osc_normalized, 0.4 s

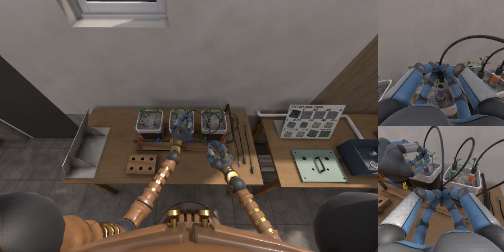R 526 -141 237, 90 34 -26, 7 -73 -68, 6, tips 0 -10 177, 14 2 177, 4 15 175, -12 -3 174. L 701 11 285, 97 -26 3, -21 -68 70, 12, tips 0 9 179, 12 -4 179, 2 -23 178, -19 3 177. Base. Head 0 57. Camera 103 -2 1116, 54 0 -84, 0 -100 0

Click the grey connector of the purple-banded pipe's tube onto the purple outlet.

[0.000, 0.002, 0.002, 0.000, 0.000, 0.000, 1.00, 0.000, 0.000, 0.000, 0.000, 0.000, 0.000, 0.000, 0.000, 0.000, 0.000, 0.000, 0.000, 0.002, 0.005, -0.003, 0.000, 0.000, 0.000, 1.00, 0.000, 0.000, 0.000, 0.000, 0.000, 0.000, 0.000, 0.000, 0.000, 0.000, 0.000, 0.000, 0.000, 0.000, 0.000, 0.000, 0.000]
